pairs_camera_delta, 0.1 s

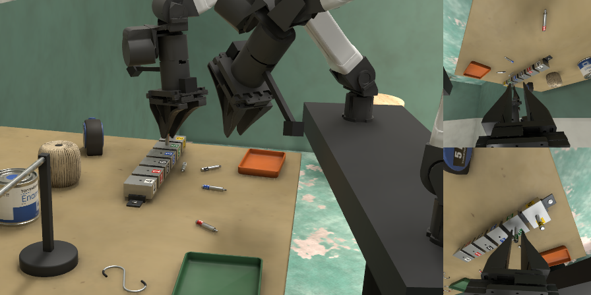R -110 -31 1332, 7 98 20, 76 -18 62, 18. L 22 -29 1074, -41 55 73, -81 15 -57, 24. Camera 461, 4 -95 -32

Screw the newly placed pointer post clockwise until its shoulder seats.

R: position x=+1 y=+0 z=+0 rotation rx=+0.1 ry=-3.8 rz=-1.7 | L: position x=+0 y=+0 z=+0 rotation rx=+0.0 ry=+0.0 rz=-0.1
